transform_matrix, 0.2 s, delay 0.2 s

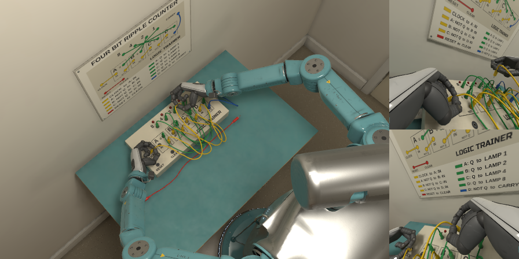R 628 -10 150, 1 82 -58, 100 -1 0, 0, tips 18 38 105, 20 53 107, 6 45 63. L 586 135 76, 0 -88 -48, -100 0 0, 0, tips 17 -38 106, 19 -53 108, 7 -44 67. Base. Camera 151 345 1387, 27 -26 -93, -69 -73 0
right matrix: 0.004 1.000 0.007 0.628 0.576 -0.008 0.817 -0.010 0.817 0.001 -0.576 0.150; gripper: 0.000; thumb: 0.018 0.038 0.105; index: 0.020 0.053 0.107; middle: 0.006 0.045 0.063
left matrix: 0.001 -1.000 0.003 0.586 -0.477 -0.003 -0.879 0.135 0.879 -0.001 -0.477 0.076; gripper: 0.000; thumb: 0.017 -0.038 0.106; index: 0.019 -0.053 0.108; middle: 0.007 -0.044 0.067
base: 0.000 0.000 0.000

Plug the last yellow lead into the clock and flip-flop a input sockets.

right matrix: 0.004 1.000 0.007 0.628 0.576 -0.008 0.817 -0.009 0.817 0.001 -0.576 0.150; thumb: 0.018 0.042 0.103; index: 0.021 0.048 0.104
left matrix: 0.026 -1.000 -0.012 0.592 -0.528 -0.003 -0.849 0.153 0.849 0.028 -0.528 0.083; thumb: 0.018 -0.041 0.105; index: 0.019 -0.050 0.107; middle: 0.007 -0.044 0.066
